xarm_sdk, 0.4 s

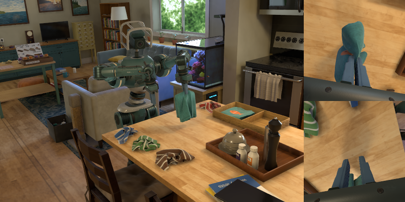R 475 -182 204, 3 10 -99, -97 24 -1, 22. L 560 13 245, 3 11 -99, 100 0 4, 4. Base. Camera 1945 -1201 843, -78 53 -33, 58 81 -5
right.set_servo_cartesian([475.3, -181.9, 204.2, -179.7, 5.9, -104.1])
right.set_gripper_position(166)
left.set_servo_cartesian([559.8, 13.0, 244.9, 177.9, -6.6, 90.5])
left.set_gripper_position(33)
base.move(0.0, 0.0, 0.0)

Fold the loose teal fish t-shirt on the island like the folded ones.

right.set_servo_cartesian([474.9, -181.7, 204.4, -179.6, 5.9, -104.1])
left.set_servo_cartesian([562.2, 19.4, 245.2, 177.9, -6.6, 91.7])
left.set_gripper_position(0)
base.move(-3.7, 8.6, -1.3)
